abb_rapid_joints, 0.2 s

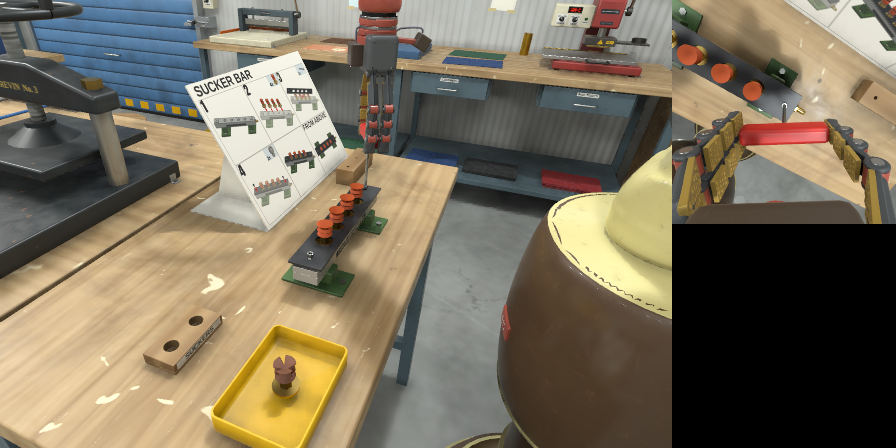R joints 24 1 32 101 1 45 -49, 479 -197 178, 1 0 -100, 41 -91 0, 88. Torso joints 256. Camera 368 554 445, 19 -83 -53, -97 -24 2
MoveAbsJ [24.1,0.9,32.2,101.1,0.6,45.4,-48.7], vmax, fine, tool0;
g_MoveTo 88.4;
Set_torso [256.1];

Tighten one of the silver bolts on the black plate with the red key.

MoveAbsJ [24.1,0.8,32.4,101.4,0.6,44.7,-16.6], vmax, fine, tool0;
g_MoveTo 76.3;
